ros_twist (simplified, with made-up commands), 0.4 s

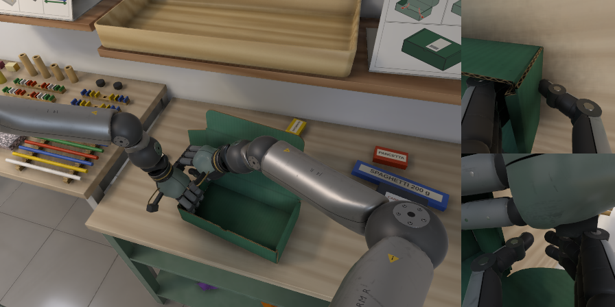R 595 119 99, 14 76 -63, 5 63 77, 13, tips 0 -15 144, 23 16 146, 0 16 147, -23 16 147. L 528 100 23, 10 -28 -96, 19 95 -26, 4, tips 0 8 142, 23 -14 145, 0 -14 145, -23 -13 145. Base. Camera 142 -216 763, 61 27 -75, 35 -94 -6

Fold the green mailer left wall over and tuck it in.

right_twist: {linear: {x: -0.002, y: 0.001, z: 0.015}, angular: {x: 0.00, y: 0.00, z: 0.00}}
right_gripper: {position: 0.023}
right_thumb: {thumb_x: 0.000, thumb_y: -0.006, thumb_z: 0.001}
right_index: {index_x: 0.000, index_y: 0.000, index_z: 0.000}
right_middle: {middle_x: 0.000, middle_y: 0.000, middle_z: 0.000}
right_ring: {ring_x: 0.000, ring_y: 0.000, ring_z: 0.000}
left_twist: {linear: {x: 0.002, y: 0.001, z: -0.001}, angular: {x: 0.00, y: 0.00, z: 0.00}}
left_gripper: {position: 0.000}
left_thumb: {thumb_x: 0.000, thumb_y: 0.001, thumb_z: 0.003}
left_index: {index_x: 0.000, index_y: 0.003, index_z: -0.001}
left_middle: {middle_x: 0.000, middle_y: 0.003, middle_z: -0.001}
left_ring: {ring_x: 0.000, ring_y: 0.004, ring_z: 0.001}
cmd_vel: {linear: {x: 0.000, y: 0.000}, angular: {z: 0.000}}
